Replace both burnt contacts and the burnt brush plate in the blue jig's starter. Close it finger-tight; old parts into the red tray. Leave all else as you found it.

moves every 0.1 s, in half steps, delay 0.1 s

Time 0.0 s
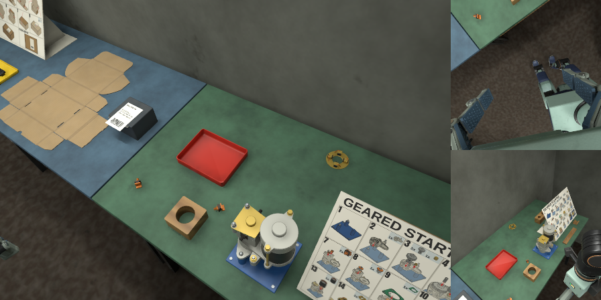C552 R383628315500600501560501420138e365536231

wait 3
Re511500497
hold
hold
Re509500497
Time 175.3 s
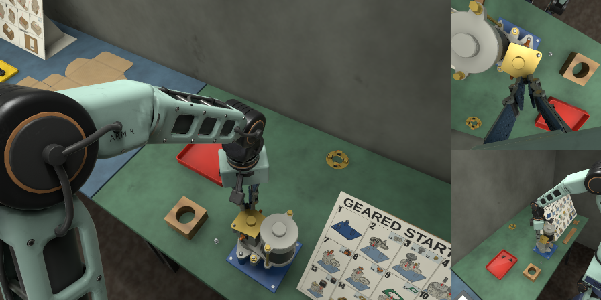C552 R495674344500600500400500491009e452548292

R501502498500500500507
hold
R499500502500498500500
R499498502500496500500
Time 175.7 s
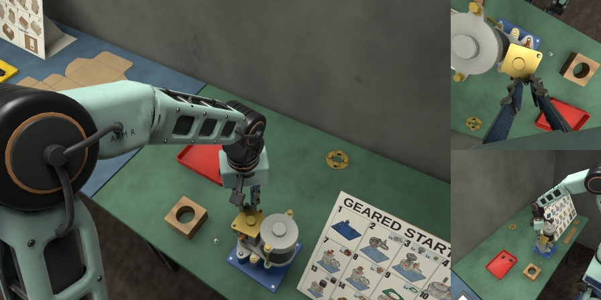C552 R495675344500600500400500492017e452548292

R500498500500466500500
R500500500500426500500
R500500500500400500500
R500500500499388502500
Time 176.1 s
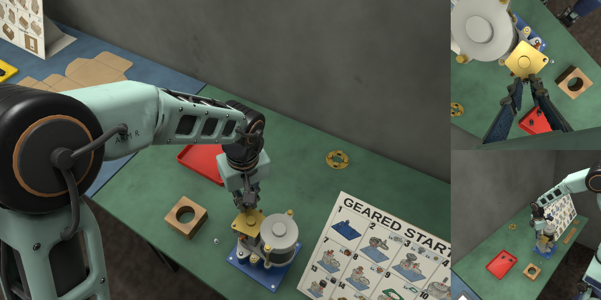C552 R495674344501600500415500447017e455548290

R500500500499380502500
R500500500501382503500
R500500500502380501500
R500500500502382501500
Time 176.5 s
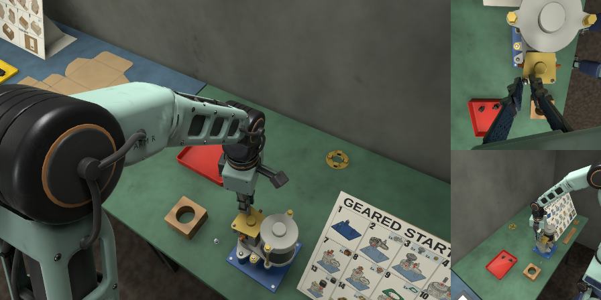C552 R495674344500600500478500403017e459547288

R500500500499382502500
R500500500499380502500
R500500500500380500500
R500500500502382501500
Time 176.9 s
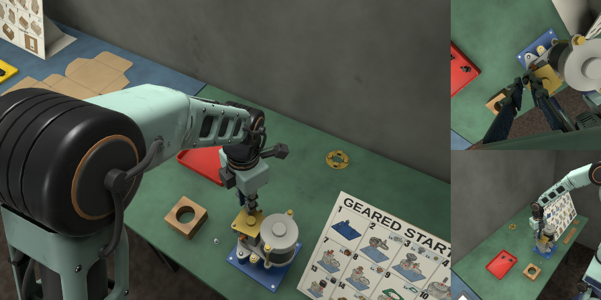C552 R495674344500600500571500430017e465547285

R500500500499382502500
R500500500499382502500
R500500500502382501500
R500500500502380501500
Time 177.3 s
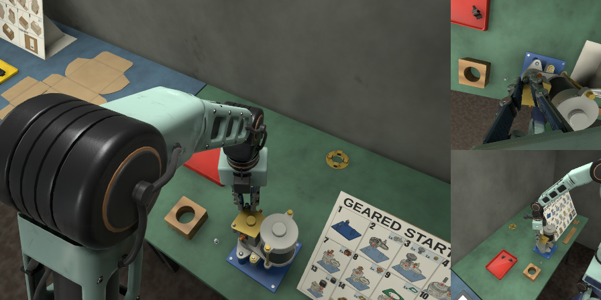C552 R495674344500600500599500511017e470547282

R500500500500380500500
R500500500500380500500
R500500500499380502500
R500500500499382502500
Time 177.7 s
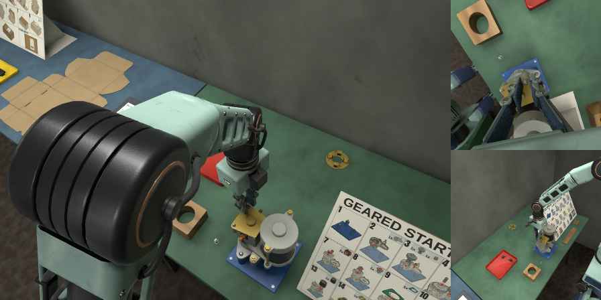C552 R495674344500600500553500584017e475548280

R502500501502382501500
R500500500502382501500
R500500500500386500500
R500500500500398500490
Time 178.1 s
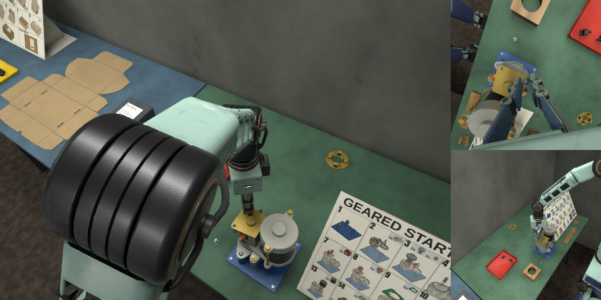C552 R495674344500600500469500595017e481549278

R500500500500434500500
R500500500500476500500
hold
R500500500500504500500
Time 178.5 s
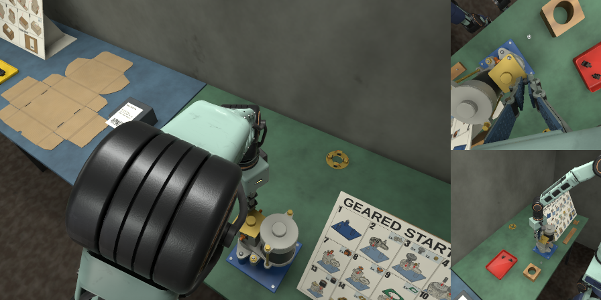C552 R495674344500600500442500582010e483549277

R500500500500534500500
R500500500500574500500
R500502500500600500500
R500502500500614500500
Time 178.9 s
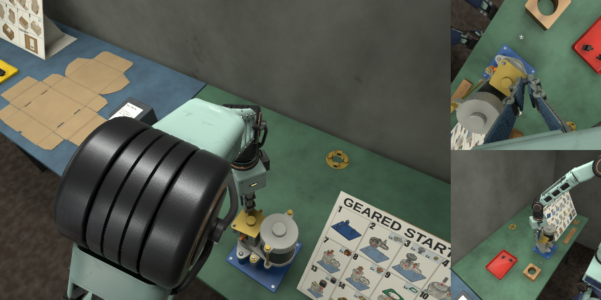C552 R495674344500600500486500599009e480548278

R500502500498618499500
R500502500498620499500
R500502500498620499500
R500502500499618497500
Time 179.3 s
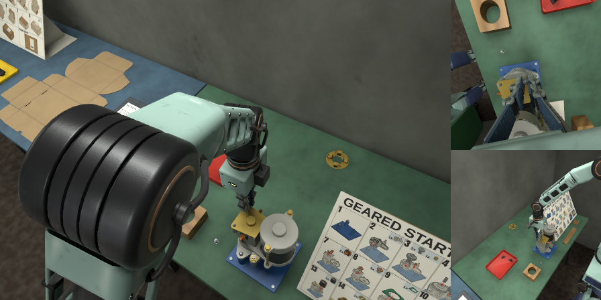C552 R495674344500600500569500573010e474547281

R500502500499618497500
R501502498500618500500
R501502498500618500500
R500502500498620499500
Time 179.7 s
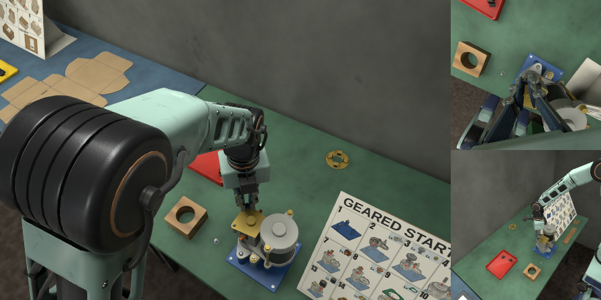C552 R495674344500600501600500492010e469547283

R500502500498618499500
R500502500498620499500
R501502498499620497500
R501502498499620497500
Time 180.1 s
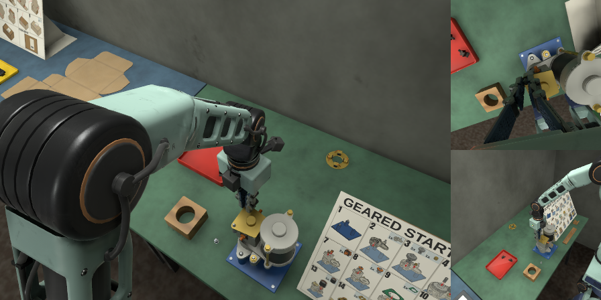C552 R495674344500600500556500417010e464547286

R501502498500620500500
R501502498500618500500
R500502500498618499500
R500502500498618499500
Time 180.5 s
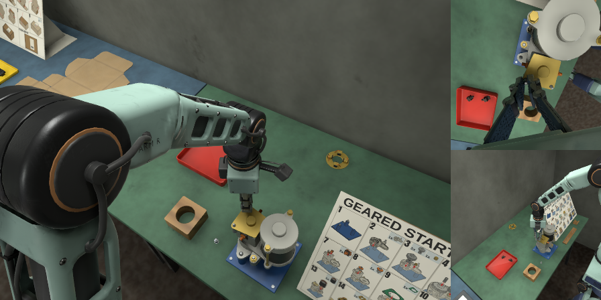C552 R495674344499600500470500405010e460547288

R500502500499618497500
R501502498499618497500
R501502498498610499500
R500502500498604499500
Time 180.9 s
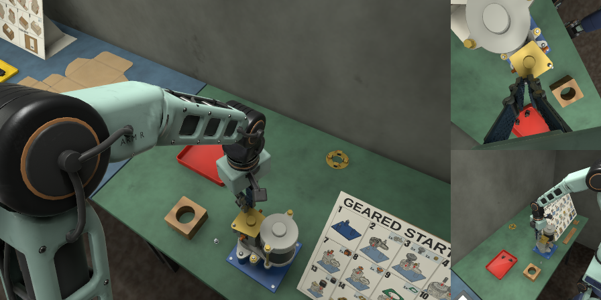C552 R495675344500600500408500461010e455548291

R500502500499568497500
R500502500501524498500
R501502498500504500500
hold
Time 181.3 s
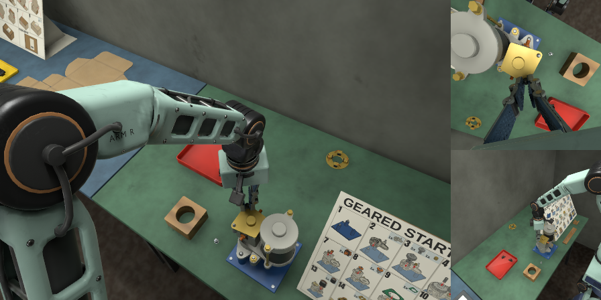C552 R495675344500600501400500492010e452548292

R500502500500498500507
hold
hold
R500500500
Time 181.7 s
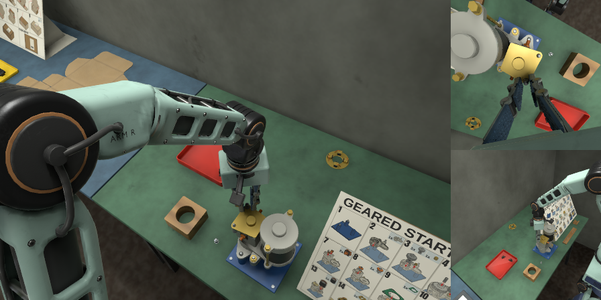C552 R495675344500600501400500491017e452548292

R500498500500498500500
R500498500500466500500
R500500500500426500500
R500500500500398500500
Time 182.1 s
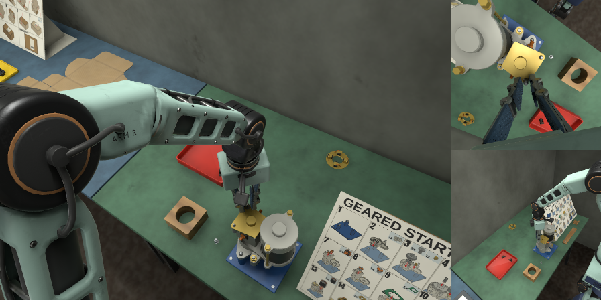C552 R495675344500600500404500473017e453548291

R500500500499386502500
R500500500499382502500
R502500501502382501500
R500500500502380501500
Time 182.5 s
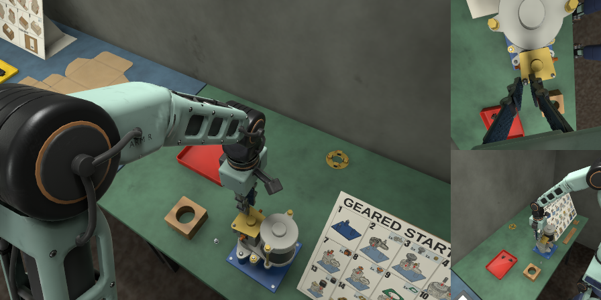C552 R495675344500600500467500406017e459547288

R500500500500380500500
R500500500499382502500
R500500500499382502500
R500500500499382502500
